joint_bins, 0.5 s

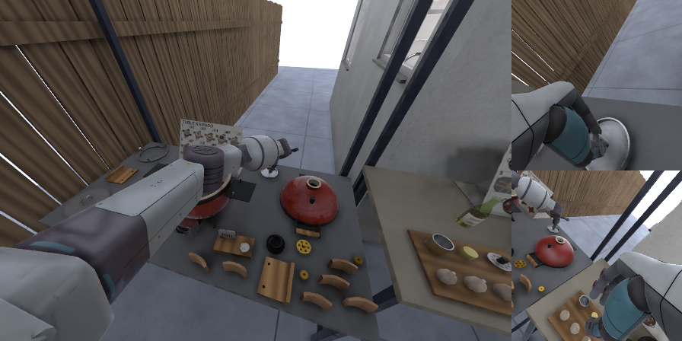R joints -38 71 89 126 100 -82 -1, 425 -521 499, 0 0 -100, 94 34 0, 32, tips 21 32 153, 34 84 155, 9 84 154. L joints 92 12 -94 40 45 -66 90, 979 168 43, 0 0 -100, -70 -72 0, 0, tips 21 -43 153, 24 -73 155, 9 -54 84. Torso joints 498. Base. Head 16 41. Camera 185 24 733, 72 21 -66, 28 -96 0

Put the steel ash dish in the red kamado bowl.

128 128 128 128 128 128 128 67 128 128 128 128 128 128 128 128 128 143 158 127 185 130 99 143 0 128 128 128 128 128 128 128 127 125 128 128 128 128 128 128
